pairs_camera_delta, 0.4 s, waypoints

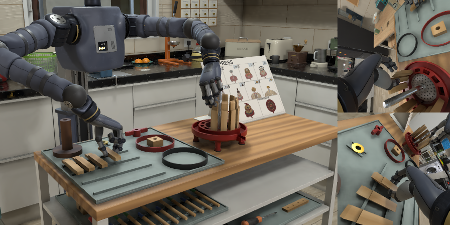R -189 126 1241, 8 98 16, 81 -16 56, 17, tips 15 30 124, 24 62 125, 7 62 125, -10 40 62, -21 40 56. L 161 -38 1350, 34 92 20, 41 -34 85, 26, tips 15 -26 124, 24 -67 125, 6 -67 125, -10 -40 66, -21 -39 59. Base. Camera 499, 0 -96 -27

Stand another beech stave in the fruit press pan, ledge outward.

R: position x=+39 y=-74 z=-13 rotation rx=+14.6 ry=+9.1 rz=+4.5 grip=-15 thumb thumb_x=+1 thumb_y=+14 thumb_z=-4 index index_x=-1 index_y=-6 index_z=-2 middle middle_x=+0 middle_y=-8 middle_z=-3 ring ring_x=+0 ring_y=+1 ring_z=-5 little little_x=+0 little_y=+1 little_z=-3 | L: position x=+0 y=-56 z=-15 grip=+1 thumb thumb_x=+0 thumb_y=+0 thumb_z=+0 index index_x=+0 index_y=+0 index_z=+0 middle middle_x=+0 middle_y=+0 middle_z=+0 ring ring_x=+0 ring_y=+0 ring_z=+0 little little_x=+0 little_y=+0 little_z=+0 | base forward=+0 left=+0 turn_left=+0.0
